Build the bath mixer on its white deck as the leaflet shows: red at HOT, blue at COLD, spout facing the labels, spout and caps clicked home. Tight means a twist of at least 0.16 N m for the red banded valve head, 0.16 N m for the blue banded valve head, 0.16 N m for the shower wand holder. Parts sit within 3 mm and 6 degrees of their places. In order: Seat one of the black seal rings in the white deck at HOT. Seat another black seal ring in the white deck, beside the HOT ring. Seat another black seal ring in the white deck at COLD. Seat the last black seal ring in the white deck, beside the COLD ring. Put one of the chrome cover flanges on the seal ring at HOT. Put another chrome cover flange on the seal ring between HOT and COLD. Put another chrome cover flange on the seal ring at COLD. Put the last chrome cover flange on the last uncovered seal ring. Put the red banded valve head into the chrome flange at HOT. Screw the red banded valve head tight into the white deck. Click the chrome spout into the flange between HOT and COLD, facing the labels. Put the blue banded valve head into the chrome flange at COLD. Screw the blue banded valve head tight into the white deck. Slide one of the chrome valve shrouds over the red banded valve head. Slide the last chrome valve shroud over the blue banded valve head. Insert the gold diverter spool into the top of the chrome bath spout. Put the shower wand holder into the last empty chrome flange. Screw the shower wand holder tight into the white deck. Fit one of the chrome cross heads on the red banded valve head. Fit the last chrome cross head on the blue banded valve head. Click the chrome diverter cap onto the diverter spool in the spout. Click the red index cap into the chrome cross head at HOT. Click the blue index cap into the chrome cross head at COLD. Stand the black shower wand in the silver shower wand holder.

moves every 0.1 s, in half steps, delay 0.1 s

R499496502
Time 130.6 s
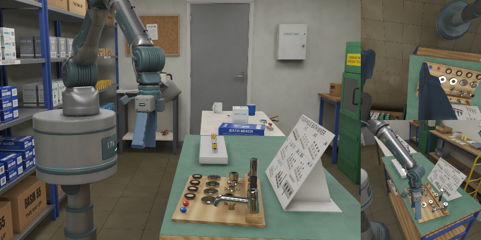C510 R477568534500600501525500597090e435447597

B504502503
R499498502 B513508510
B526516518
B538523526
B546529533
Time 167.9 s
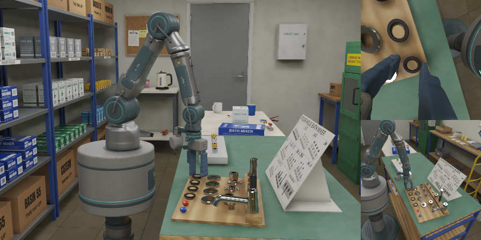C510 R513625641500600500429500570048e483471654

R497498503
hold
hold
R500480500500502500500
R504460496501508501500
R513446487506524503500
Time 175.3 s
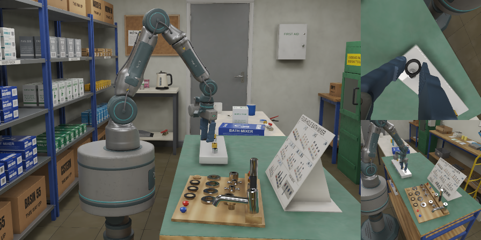C510 R530602709494599509450489586035e474466685

R522496601
R522498601504500500500
R522498601
R522500601504500500500
R522498601504500500500
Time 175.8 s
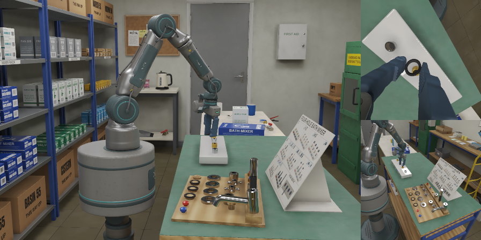C510 R536601735493599510450488586035e480471697

R522498601
R521498598504500500500
R521500598
R521500598503500502500
R521498598
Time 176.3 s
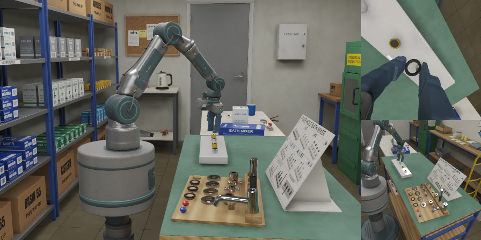C510 R542601761492599512450486585035e487479710

R522498597504500500500
R520498588
R515498576
R512498563503500499500
R510498550
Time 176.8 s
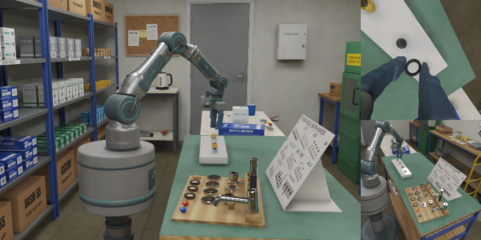C510 R547602783492599513450485585035e491489721

R507496535
R504496521503500499500
R501496510
hold
hold
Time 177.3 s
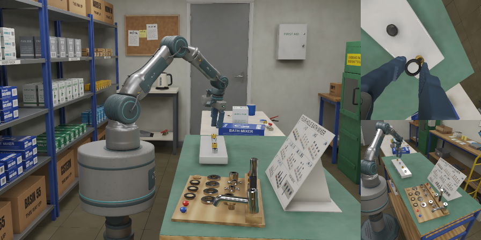C510 R548601789492599514450484585035e492492724

hold
hold
R498496496
R497496494
hold
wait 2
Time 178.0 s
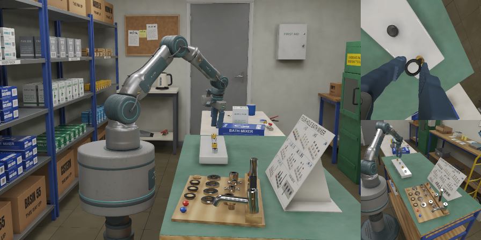C510 R548601789492599514450484585035e492491724

R494512506495500497500
R489526514488500493500
R483540525481500489500
R483544529478500487500
R485544521483500490500
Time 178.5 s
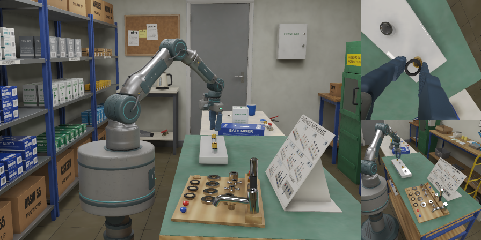C510 R546609793498600502449498586035e491497732

R491534511491500492500
R496520502496500495500
R497512501
R499506497
R500504496
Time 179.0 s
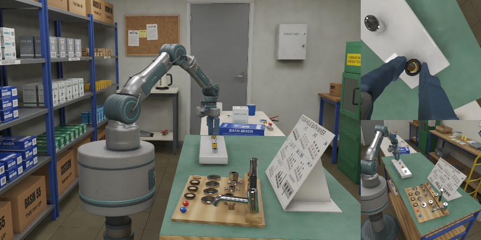C510 R545615795502600496449504586035e491501736

R500504496
R501502494
R502502492
R501500491502500501512
hold
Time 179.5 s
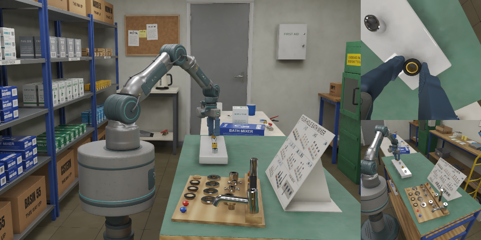C510 R545616794502600497449503586039e491501736

R499498495500500500500
hold
R499498495
hold
hold
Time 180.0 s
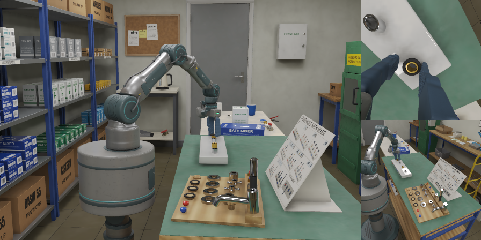C510 R545616794502600497449503586050e491501736

hold
R499496495
hold
R499494495
hold
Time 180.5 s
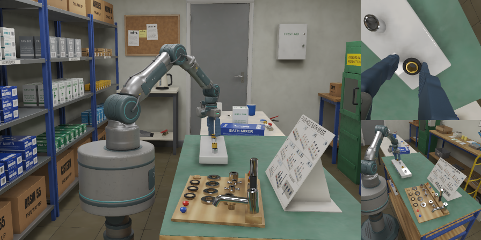C510 R545616794502600497449503586050e491501736

R498494496
hold
R497494498
R496494500
R495496504
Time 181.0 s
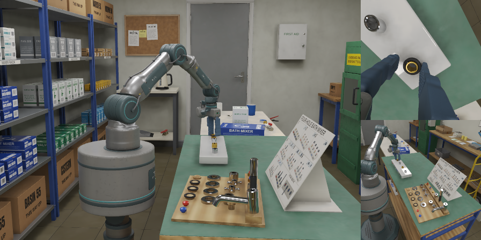C510 R545616795502600497449503586050e491501736

hold
hold
hold
hold
R498480496502500501482
R498468496503500502500
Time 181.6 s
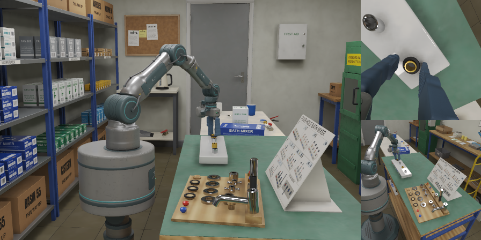C510 R545615795501600497449503586050e491500736

R501472491512500507500
R502486489519500511500
R503498490516500509500
R500504496
R498514499
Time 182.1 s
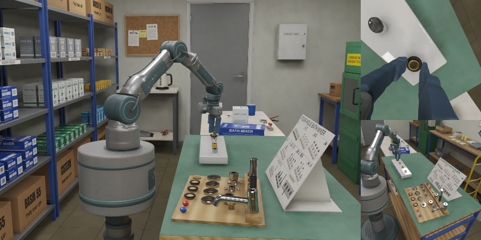C510 R546612794495600507449491586032e492497731

R498518499
R498518496
R498516496
R497510498
R498504499
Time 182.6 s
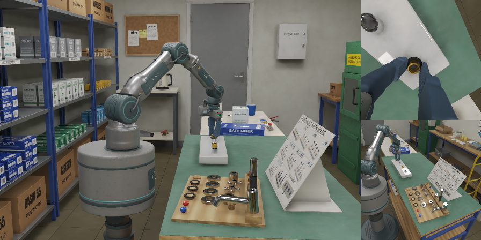C510 R545617794495600507449491586032e494500732

hold
hold
hold
R498482499500500500512
R497470501
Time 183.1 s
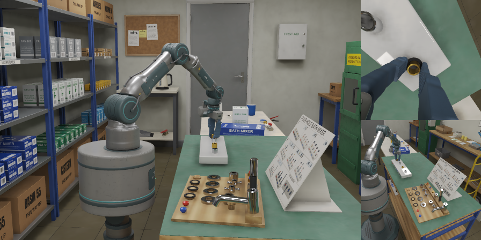C510 R545616794495600507449491586032e494499732

R497466501
R496474500
R497482501
hold
hold
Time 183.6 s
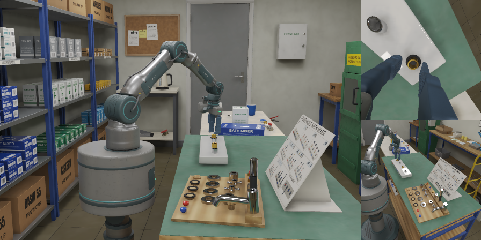C510 R545611794495600507449491586044e492497731

R498498496
hold
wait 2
R495486488
R492476470501500498504
R486474434
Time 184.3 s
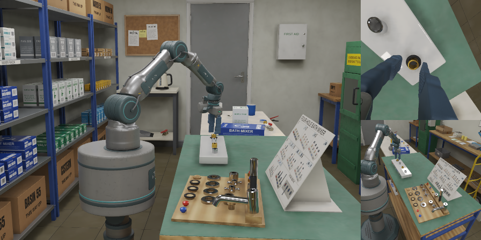C510 R545610793495600507449491586044e491494729

R481478403
R478486385
R477492382
R477498382
R479498383
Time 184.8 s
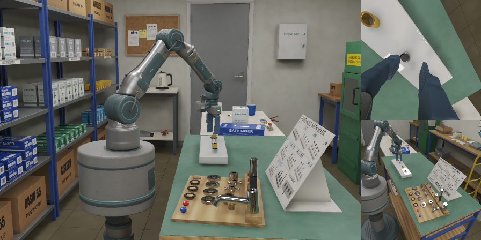C510 R540607767496600508449491586048e486480713

R477496382
R478496380
R478496380
R480498381
R479498383
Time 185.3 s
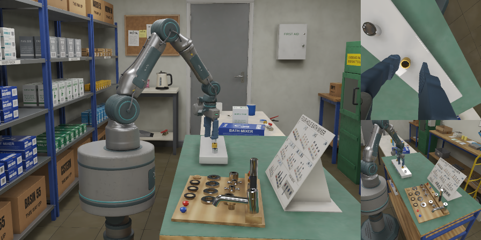C510 R535606736496600509449490586048e481472698

R477498382
R478498380
R478498380
R478496380496500500500
R478496380
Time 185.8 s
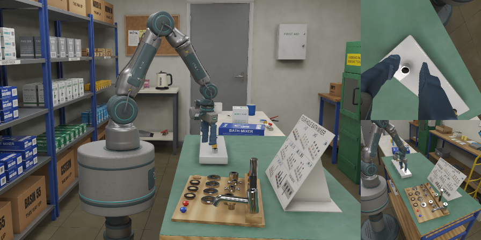C510 R529607705496600509449490586048e476467683

R478498380
R480498381
R480498381
R478498380
R478498380
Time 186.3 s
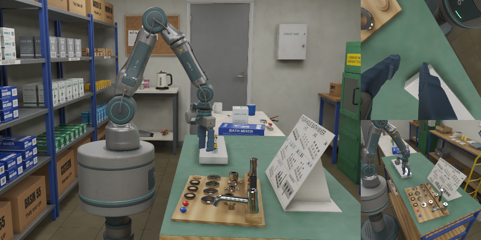C510 R524606675496600509449491586048e472465670

R478500380
R478500380
R478502380
R480504381
R480510381
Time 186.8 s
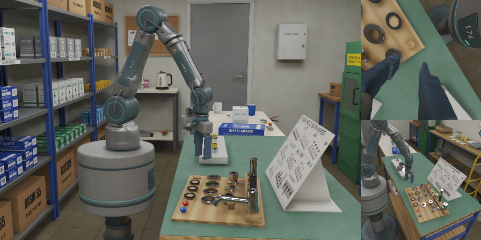C510 R519607644496600509449490586048e471466658

R479514386
R479518394
R485516419
R490510446
R496504475
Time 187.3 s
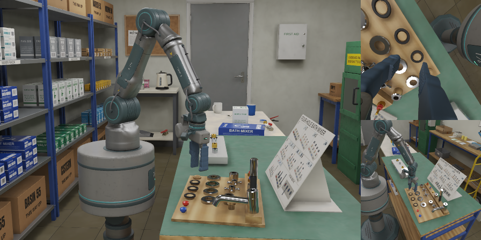C510 R514611619496600509449490586048e473469645

hold
R500498500497500501500
hold
hold
hold
